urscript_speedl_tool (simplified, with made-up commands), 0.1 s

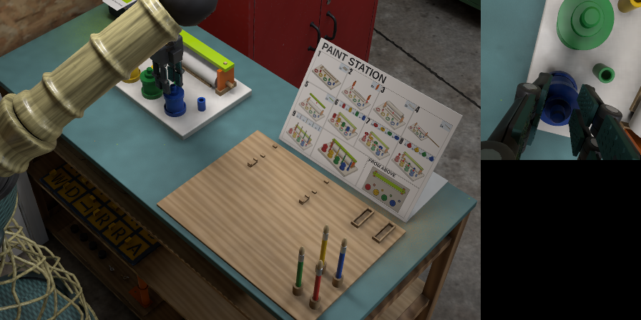R -195 1287 1483, 0 100 0, 71 0 70, 32. Base. Camera 1407, 0 73 68, 100 0 0

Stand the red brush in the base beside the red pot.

speedl(in_tool([-0.008, 0.001, -0.065, 0.00, 0.00, 0.00]), a=5)
rq_move(182)
set_base([0.000, 0.000, 0.00])
